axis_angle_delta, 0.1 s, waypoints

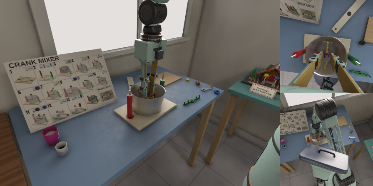R 571 288 117, 0 0 -100, 32 -95 0, 35. Base. Camera -10 607 488, 78 -37 -51, -41 -91 3

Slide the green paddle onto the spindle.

position: -0.1 -0.1 4.3; rotation: -0.13 -0.27 -0.95 0.5
base: 0.0 0.1 0.0
